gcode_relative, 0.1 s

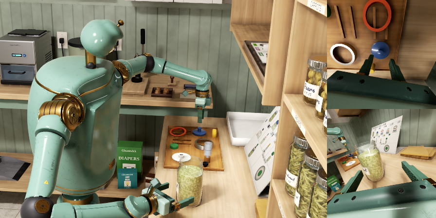R 448 -131 105, 52 85 -11, 85 -52 1, 110. L 393 604 88, 1 0 -100, -1 100 0, 45. Base. Camera 710 -1368 901, -23 90 -36, 96 26 3

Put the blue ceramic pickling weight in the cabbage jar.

T1 G91 G1 X-12.0 Y14.1 Z-3.4 A0.2 B-0.1 C-4.0 S110.0
